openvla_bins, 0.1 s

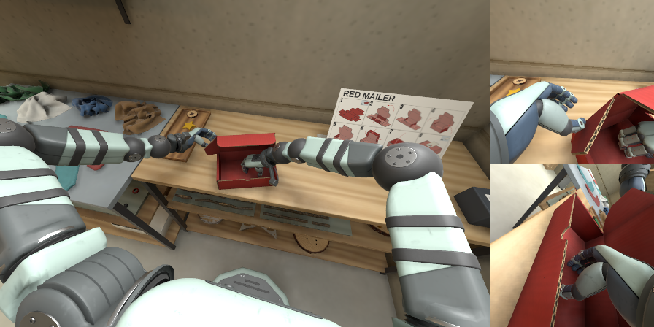R 30 36 722, 3 50 87, -93 -29 20, 39, tips 13 13 105, 17 64 105, 3 66 105, -10 66 102. L -118 -82 676, 82 30 49, 7 80 -60, 30, tips 10 -21 103, 18 -63 105, 3 -63 105, -11 -64 102. Base. Head 14 53. Camera 1394, 0 -60 -80

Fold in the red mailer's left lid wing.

128 128 128 128 128 128 155 128 128 128 128 128 128 128 128 128 128 128 128 132 127 128 128 128 128 127 128 128 128 128 128 128 128 128 128 128 128 128 128 128 128 128 128
